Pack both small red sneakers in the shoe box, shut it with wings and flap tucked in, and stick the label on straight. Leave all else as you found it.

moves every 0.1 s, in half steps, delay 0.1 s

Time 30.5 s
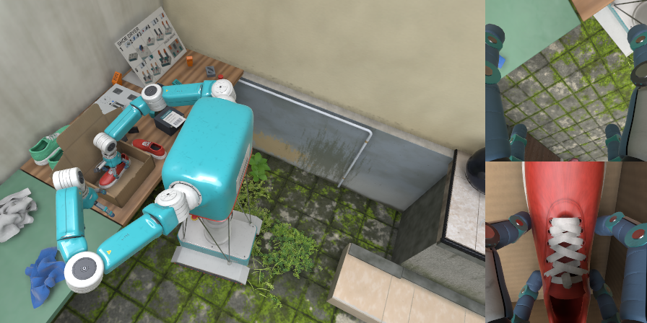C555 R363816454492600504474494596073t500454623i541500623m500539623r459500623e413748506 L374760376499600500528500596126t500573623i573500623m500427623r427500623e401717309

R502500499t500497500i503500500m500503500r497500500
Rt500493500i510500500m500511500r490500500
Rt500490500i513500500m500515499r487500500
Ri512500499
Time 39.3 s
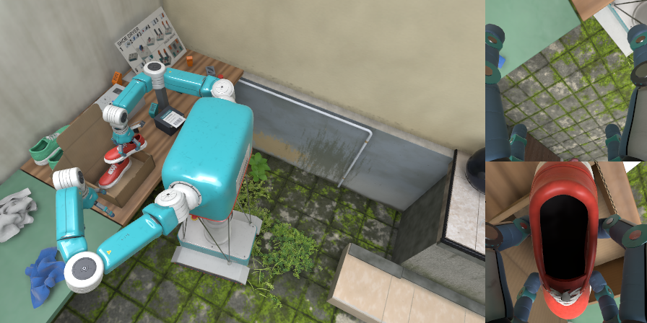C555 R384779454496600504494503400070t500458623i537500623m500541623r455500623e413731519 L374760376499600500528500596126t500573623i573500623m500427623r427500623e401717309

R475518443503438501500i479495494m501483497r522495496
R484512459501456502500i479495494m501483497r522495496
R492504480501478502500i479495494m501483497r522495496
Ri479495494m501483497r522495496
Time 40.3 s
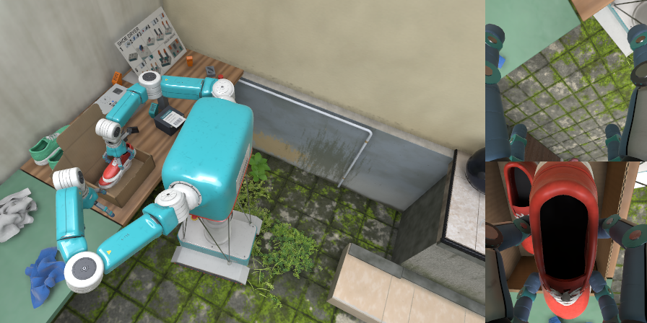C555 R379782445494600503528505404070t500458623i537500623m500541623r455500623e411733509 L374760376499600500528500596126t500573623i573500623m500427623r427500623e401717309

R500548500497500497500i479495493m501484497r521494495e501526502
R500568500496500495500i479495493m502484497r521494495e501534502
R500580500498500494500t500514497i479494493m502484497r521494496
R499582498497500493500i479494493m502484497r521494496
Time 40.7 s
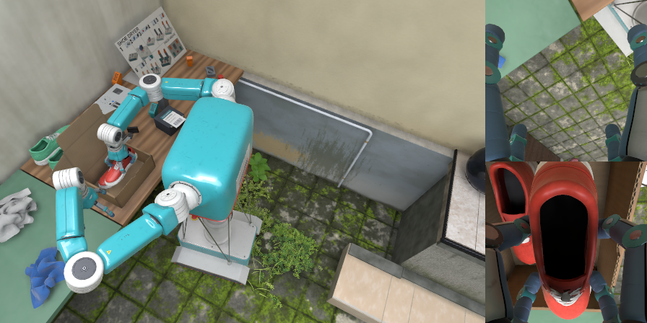C555 R379793445497600502528503404069t500458623i537500622m500541623r456500623e412738509 L374760376499600500528500596126t500573623i573500623m500427623r427500623e401717309

R499568498i479494493m502484497r520494496
R502552499497500499500i479494493m502484497r520494496
R502540499i479494493m502485497r520494496
R503536501i479494493m502485497r520494496
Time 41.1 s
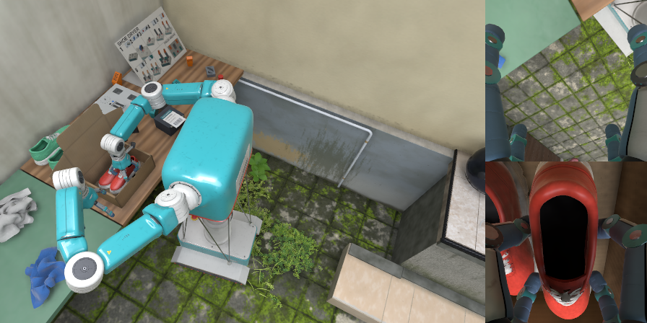C555 R379810445500600500528500404069t500459623i536500622m500541623r456500623e413749508 L374760376499600500528500596126t500573623i573500623m500427623r427500623e401717309

R502530499i479494493m502485497r520494496
R502522499i479494493m502485497r520494496
R502512499t500507499i489497498m501492499r510497499
Rt500499500i499500500m500499500r500500501
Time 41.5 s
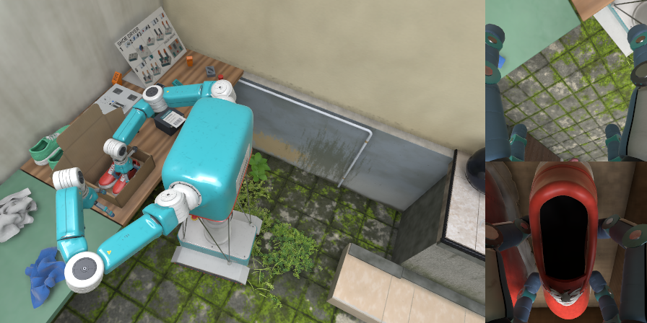C555 R379817445500600500528500404070t500459623i537500622m500541623r456500623e413752508 L374760376499600500528500596126t500573623i573500623m500427623r427500623e401717309

Rt500498500i501500500m500501500r499500500
R500500500t500498500i502500500m500502500r498500500
Rt500497500i503500500m500503500r497500500
Rt500493500i511500500m500507500r493500500
Rt500490500i515500500m500510500r490500500
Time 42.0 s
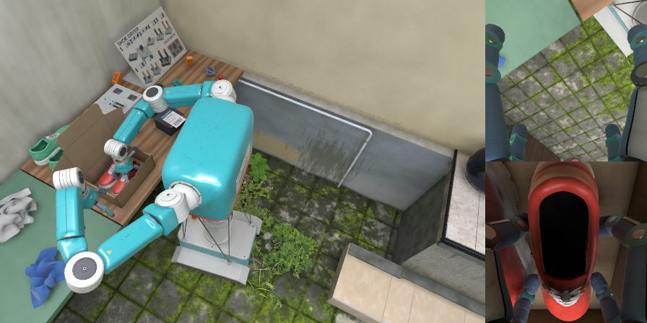C555 R379817445500600499528499404076t500455623i540500623m500544623r452500623e413752508 L374760376499600500528500596126t500573623i573500623m500427623r427500623e401717309

Ri513500500m500510500r491500500
Rt500497500i506500500m500505500r495500500
Rt500501500i501500500m500501500
Ri499500500m500498500
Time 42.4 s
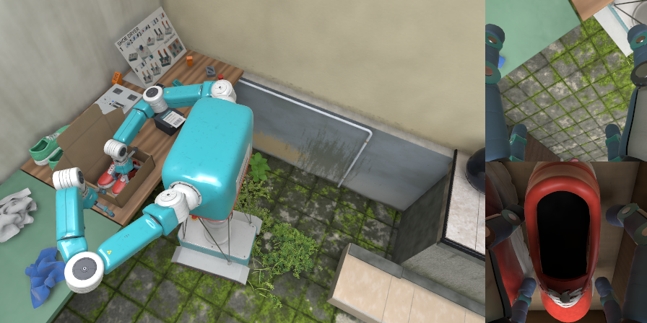C555 R379817445500600500529500404095t500446623i554500623m500554623r444500623e413752508 L374760376499600500528500596126t500573623i573500623m500427623r427500623e401717309

Rr499500499
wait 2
R502482499r501500500
R502464499
R502442499r503500500
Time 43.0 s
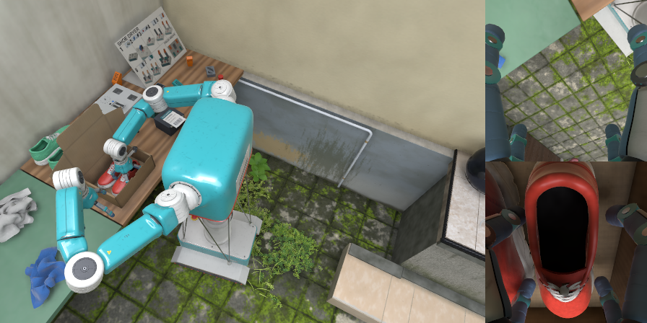C555 R379814445500600500528500404092t500447623i553500623m500553623r444500623e413750508 L374760376499600500528500596126t500573623i573500623m500427623r427500623e401717309

R502424499501500502500r503500500
R502410499501500504500
R504404499504500505500
R502402499504500505500e496438500
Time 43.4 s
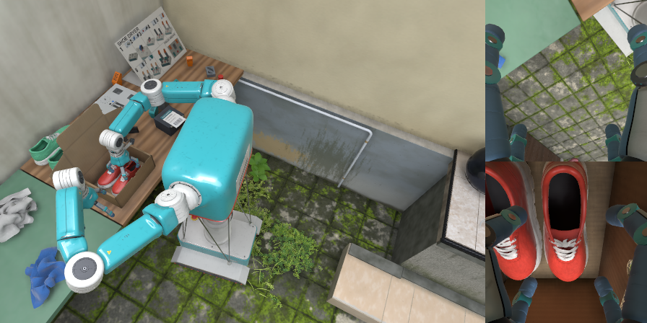C555 R379795445497600501528502404092t500447623i553500623m500553623r447500623e412740509 L374760376499600500528500596126t500573623i573500623m500427623r427500623e401717309

R502408499502500506500
R503426501502500506500
R503450501
R502472499
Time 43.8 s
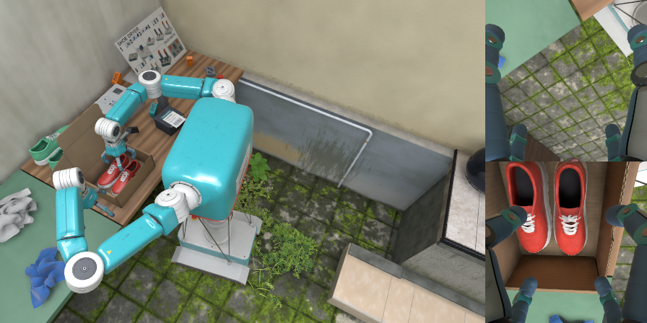C555 R379780445494600503528504404092t500447623i553500623m500553623r447500623e411732509 L374760376499600500528500596126t500573623i573500623m500427623r427500623e401717309

hold
hold
hold
B496500500
B485500500
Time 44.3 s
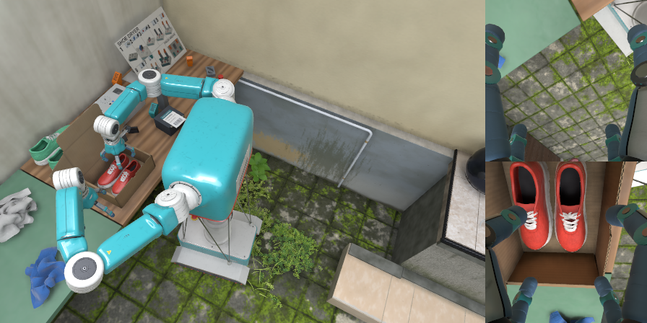C555 R379778445494600503528504404092t500447623i553500623m500553623r447500623e411730509 L374760376499600500528500596126t500573623i573500623m500427623r427500623e401717309

B475500500
B474500500
B483500501
hold
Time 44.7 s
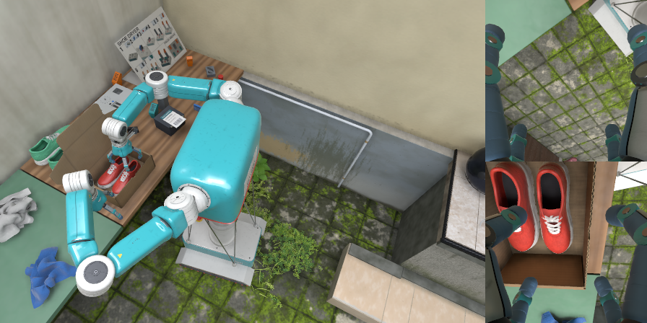C555 R389778442494600503528505404092t500447623i553500623m500553623r447500623e420730507 L384760373499600500528500596126t500573623i573500623m500427623r427500623e410717306

hold
hold
hold
hold
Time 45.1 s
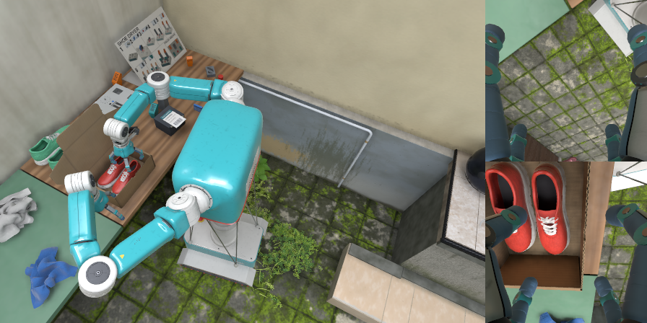C555 R389779442494600503528504404092t500447623i553500623m500553623r447500623e421730506 L384760373499600500528500596126t500573623i573500623m500427623r427500623e411717306

hold
hold
hold
hold
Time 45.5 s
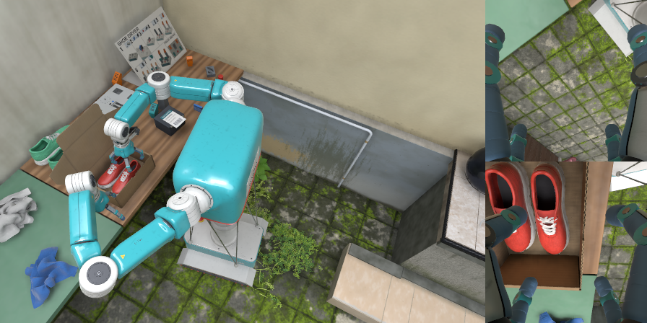C555 R389778442494600503528504404092t500447623i553500623m500553623r447500623e421730506 L384760373499600500528500596126t500573623i573500623m500427623r427500623e412717306

R501496502i499500500m500499500r502500500 L499496503t500499500i499500500m500501500r501500500
R500488517499500503500t500508500i491500500m500491500r510500500 L487494510502496499500t500491500i491500500m500509500r509500500
R501476534498500505500t500511500i488500500m500488500r513500500 L472488522506490500500t500488500i488500500m500512500r512500500
R500460556495500509500t500510500i488500500m500488500r513500500 L453482538511484500500t500489500i489500500m500511500r511500500
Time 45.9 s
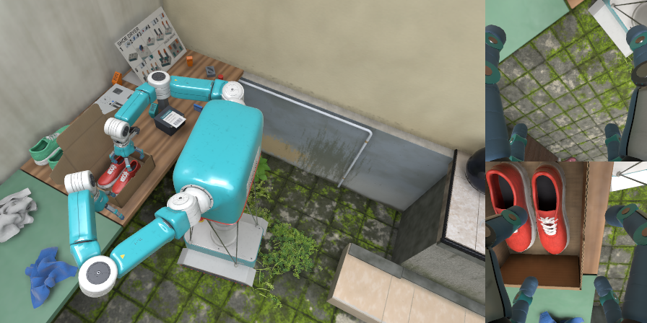C555 R389778443493600502528504404088t500449623i551500623m500551623r449500623e422730508 L383760374499600501526499596126t500570623i570500624m500430624r430500623e410717307

R499450574493500509500t500506500i488500500m500488500r512500500 L438478550513478499500t500492500i489500500m500511500r511500500
R498446582493500509500t500508500i488500500m500488500r512500500 L431476555514476499500t500494500i489500500m500511500r511500500
R501446584495500510500t500511500i488500500m500488500r512500500 L429474556514476499500t500495500i489500500m500511500r511500500
R502444581495500510500t500512500i489500500m500489500r510500500 L429474556514474499500t500495500i489500500m500511500r511500500
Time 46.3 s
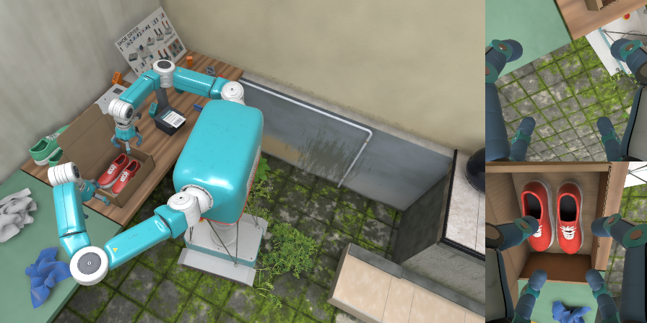C555 R388767460486599497528501404059t500462623i535500623m500534623r466500623e427725528 L368755385500599512509488599096t500556624i553500624m500447624r446500624e399720318

R500444582494500511500t500510500i495500500m500495500r505500500 L430474558515474500500t500494500i489500500m500511500r511500500
R499444584494500511500t500505500i496500500m500496500r504500500 L428476558513476501500t500492500i489500500m500511500r511500500
R498446582494500511500t500502499i496500499m500496499r504500499 L428478556513476501500t500491500i488500500m500512500r512500500
R488452580494500511500t500506498i489500497m500489497r510500497 L428482552515476500500t500491500i495500500m500505500r505500500
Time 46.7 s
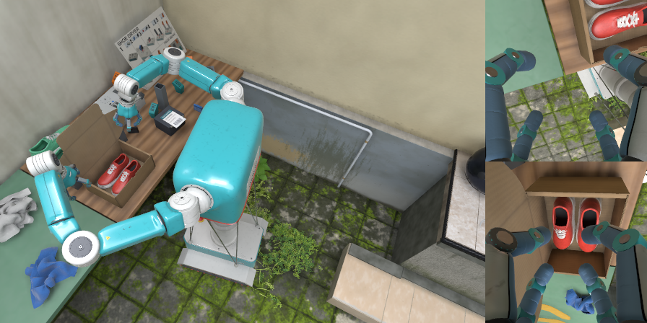C555 R387756476478597493528500404041t500473623i528500623m500527623r473500623e434723540 L354750397498598521492479597079t500550624i543500624m500457624r457500624e393720328

R472460577494500511500t500502499i497500499m500497499r503500499 L425486549515478500500t500491500i495500500m500505500r505500500
R450476569493500509500t500505499i494500498m500494498r506500498e523496525 L422494548513478499500t500495499i498500499m500502499r502500499
R432492557495500509500t500498502i505500502m500505502r495500502 L424502543511480500500t500494499i486500497m500514497r514500497
R440500539497500508500 L440504532509486501500i498500500m500502500r502500500
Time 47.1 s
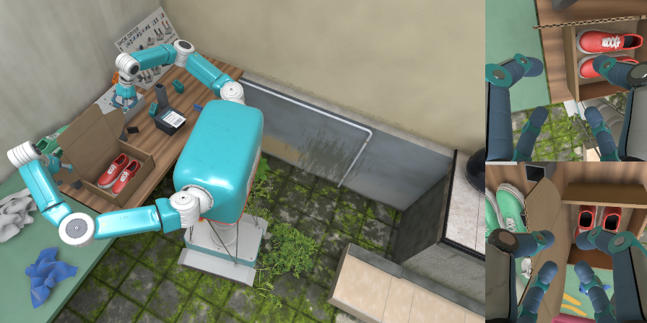C555 R380748493471595488528496404031t500477622i521500622m500521622r479500621e442721550 L337748408495595531475469592062t500539623i536500623m500464623r464500623e387721342

R459502521498500505500t500497501 L458502519507490502500t500495500
R480500510 L480498508t500492499i493500498m500507498r507500498
Rm500501500 L496498501501498502500t500498500i502500500m500498500r498500500
hold
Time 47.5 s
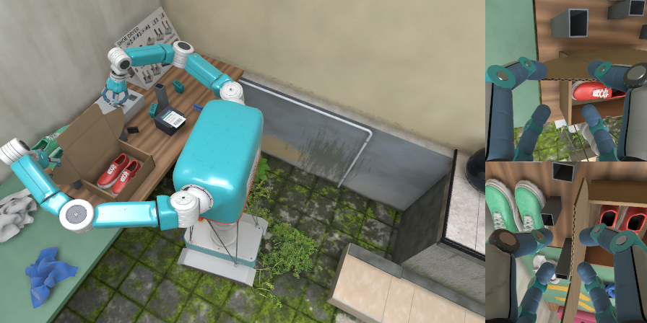C555 R370749499467593486529495404037t500475623i525500623m500525623r475500623e441723549 L326749413492593535468464588050t500533623i531500623m500469623r469500623e385722352

hold
hold
hold
hold
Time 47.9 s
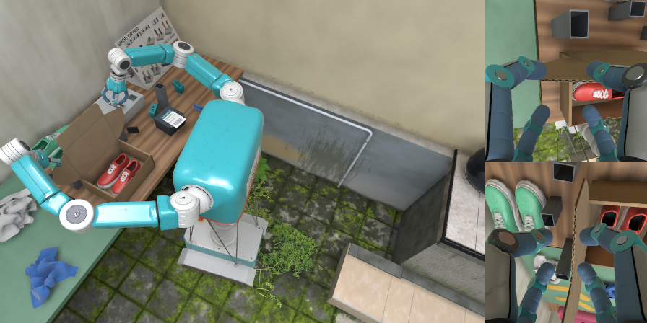C555 R370749499467593486528496404038t500474623i526500623m500525623r475500623e441723549 L326749413492593535468464588052t500533623i533500623m500467623r467500623e385722352

R504496499
hold
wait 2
R502504499t500502499i497500499m500497499r503500499 L503502501t500499500i498500500m500502500r502500500
R502514499t500506498i491500497m500491497r508500497 L501510502t500495499i492500498m500508498r508500498
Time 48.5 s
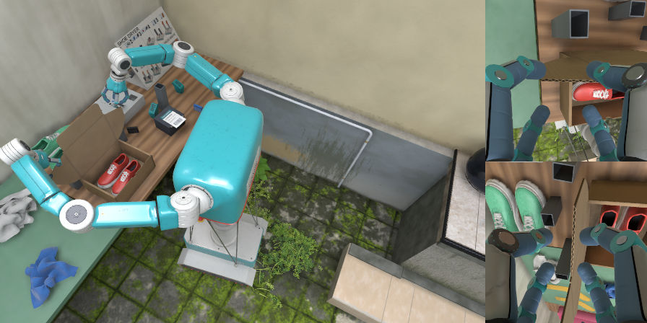C555 R370749499467593486528496404038t500474623i526500623m500525623r474500623e441723549 L326749413492593535468464588053t500533623i533500623m500467623r467500623e385722351

R503526501t500501500i497500499m500497499r502500499 L499524503t500499500i498500500m500502500r502500500
R503536501500502500500t500504499i493500498m500493498r507500498 L499532503t500495499i492500498m500508498r508500498
R502540499t500499501i501500501m500501501r499500501 L498534501t500500501i499500500m500501500r501500500
R502538499t500504499i495500499m500495499r505500499 L498534501i502500501m500498501r498500501
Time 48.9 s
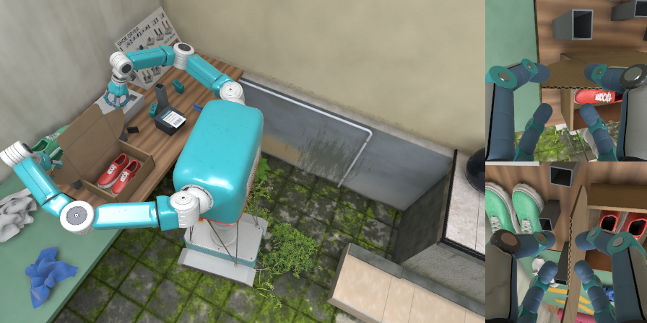C555 R370755499467593486528496404029t500478622i520500622m500520622r479500621e442726550 L326754414492593535468464588045t500530622i528500622m500472622r472500622e384724351

R502528499t500499501i504500502m500504502r497500502 L499526503500498500500t500502501
R503518501 L501516502
R504506499
L502500499i501500500m500499500r499500500
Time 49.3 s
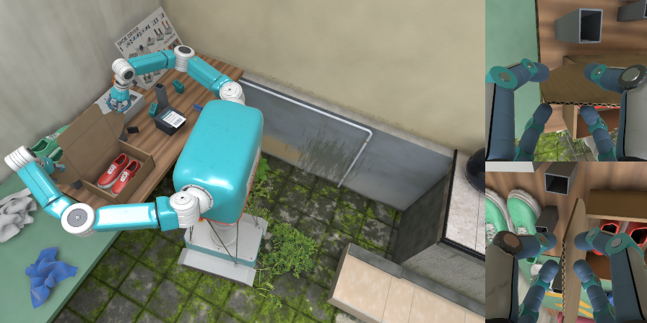C555 R370762499467593486528496404029t500478623i521500623m500520623r479500622e442730551 L325761414492593535467464587047t500531623i530500623m500470623r470500623e384727351

R502498499i501500500r499500500
Rt500504500i495500500m500496500r504500500 Lt500496500i496500500m500504500r504500500
Rm500495500r505500500 L502496499t500495500
Rt500504500i494500500m500495500 Lt500495500i495500500m500505500r505500500
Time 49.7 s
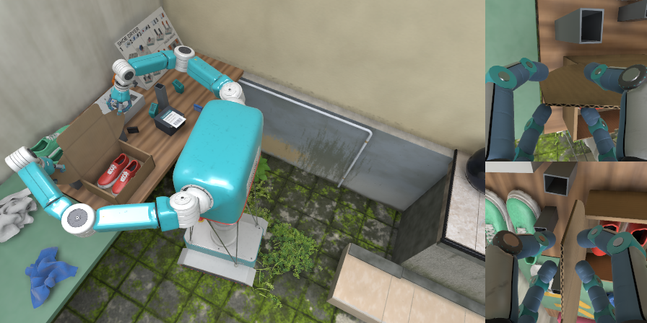C555 R371763499467593486528496404028t500480623i521500624m500521623r479500623e442730551 L325761414491593535467464587044t500529623i529500623m500471623r471500623e384728351

Rt500504500i494500500m500494500r505500500 Lt500495500i495500500m500505500r505500500
Rt500504500i494500500m500494500r505500500 Lt500495500i495500500m500505500r505500500
Rt500504500i494500500m500494500r505500500 Lt500495500i495500500m500505500r505500500
Rt500504501i494500500m500494500r505500500 Lt500495500i495500500m500505500r505500500
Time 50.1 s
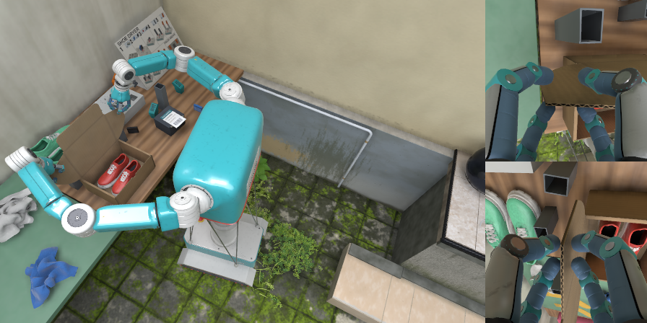C555 R371763499467593486528496404017t500485623i514500624m500514624r485500623e442730551 L325761414492593535467464587032t500523623i523500623m500477623r477500623e384728351

Rt500504501i494500500m500494500r505500500 Lt500495500i495500500m500505500r505500500
Rt500505500i493500499m500494499r505500500 Lt500495500i495500500m500505500r505500500
Rt500506499i493500499m500493499r506500499 Lt500495500i495500500m500505500r505500500
Rt500503499i495500498m500496498r504500498 Lt500495500i495500500m500505500r505500500
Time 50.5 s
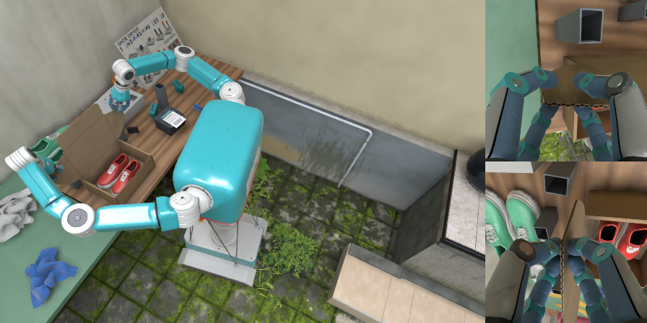C555 R371762499467593486528496404007t500489624i509500624m500509624r489500624e442730551 L325761414491593535467464587021t500516623i518500623m500482623r482500623e384728351

Rt500507496i489500494m500490494r510500494 Lt500495500i495500500m500505500r505500500
Rt500511493i484500489m500484490r516500490 Lt500495500i495500500m500505500r505500500
R502496499t500512493i482500488m500483489r518500489 Lt500495500i495500500m500505500r506500500
Lt500495500i494500500m500506500r506500500
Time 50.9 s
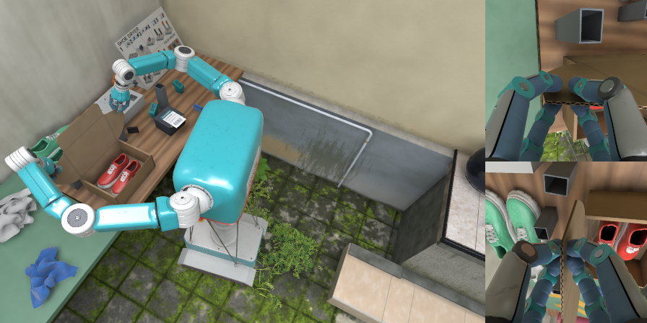C555 R371763499467593486528495404005t500490623i508500624m500508623r490500623e442730551 L325761414492593535467464587009t500510623i512500623m500487623r487500624e384728351

Lt500495500i494500500m500506500r501500500
Rr516500490 Lt500499499i497500499m500502499r503500499
Lt500495496i493500495m500508495r510500495
Lt500491494i487500492m500514491r516500491
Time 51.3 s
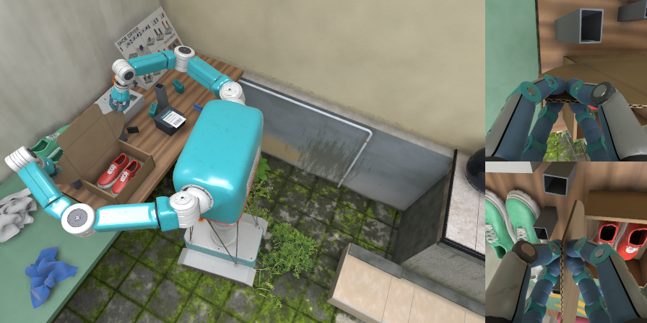C555 R371763499467593486528495404004t500490623i508500624m500508623r490500623e442730551 L325761414491593535467464587005t500508624i510500624m500490625r488500624e384728351

Lt500488492i484500489m500517489r519500488
Lt500488493i484500490m500516490r518500489
hold
Lt500489494i485500491
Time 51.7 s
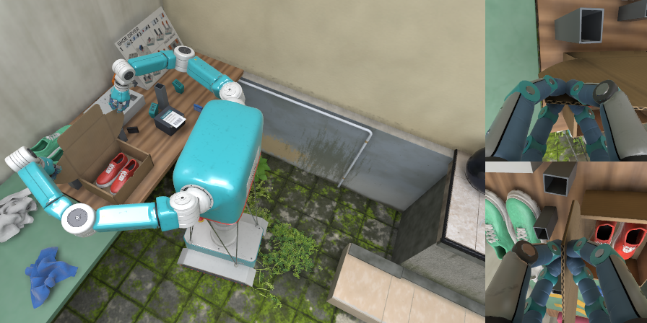C555 R371763499467593486528495404004t500491623i508500624m500508623r491500623e442730551 L325761414492593535467465588003t500507623i508500623m500491623r490500623e384728351

hold
hold
hold
hold
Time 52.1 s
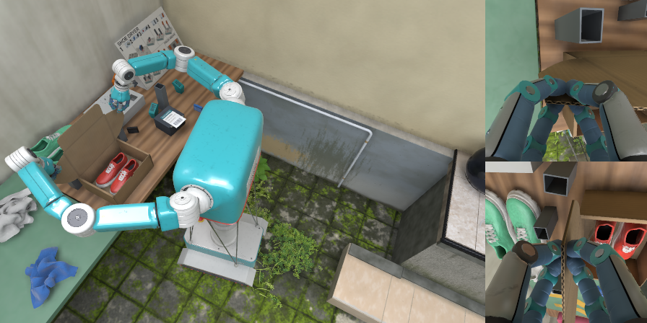C555 R371762499467593486528495404004t500491623i508500624m500508623r491500623e442730551 L325761414492593535467465588003t500507623i508500623m500491623r490500623e384728351

L502494499
hold
hold
hold
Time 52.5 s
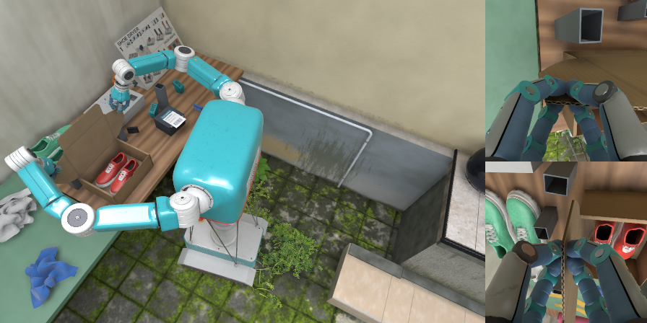C555 R371762499467593486528495404004t500491623i508500624m500508623r491500623e442730551 L325761414492593535467465588003t500507623i508500623m500491623r490500623e384728351

R506498498498508501500 L507496497501494497500
R510498494494516500500 L513496495504484494500
R515498490489524500500 L517496493506474493500
R518498486487532501500 L521498494507468491500
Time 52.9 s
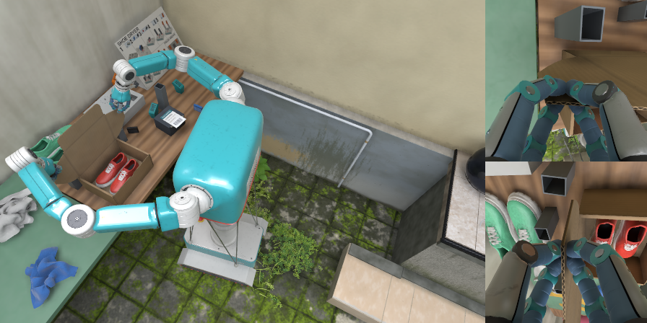C555 R371763499467593486522493403004t500491623i507500623m500508623r491500623e443730552 L326761414492593535461465585002t500507623i508500623m500491623r490500623e384728349

R519498484487534499500 L524498495508466488500e505496470
R518498480484534498500 L525496497508466486500
R515498479484534498500 L528496500507466484500
R515498479483534496500 L529498502506466483500i485501491m499514492r517501490
